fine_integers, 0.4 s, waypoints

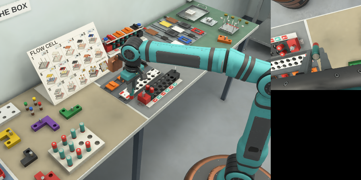R 529 368 166, -1 1 -100, -30 95 1, 20. Camera -273 859 1030, 62 -40 -68, -51 -86 3
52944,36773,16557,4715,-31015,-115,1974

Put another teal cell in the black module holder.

59772,21306,15026,4718,-31039,0,1180
